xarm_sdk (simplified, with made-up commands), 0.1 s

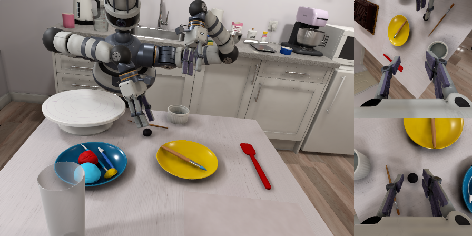R 501 144 864, 25 44 -86, 88 -47 2, 46. L 376 298 1027, 55 -1 -84, -76 -41 -49, 60. Camera 1282 155 1297, -88 11 -47, 5 99 13
right.set_servo_cartesian([501.4, 143.9, 864.0, 178.7, -30.3, 62.4])
right.set_gripper_position(326)
left.set_servo_cartesian([376.0, 298.5, 1026.6, -149.4, -13.6, -69.4])
left.set_gripper_position(428)

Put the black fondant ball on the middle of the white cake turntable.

right.set_servo_cartesian([503.9, 147.7, 841.0, 178.7, -30.3, 62.4])
left.set_servo_cartesian([376.2, 298.6, 1026.4, -149.4, -13.6, -69.4])
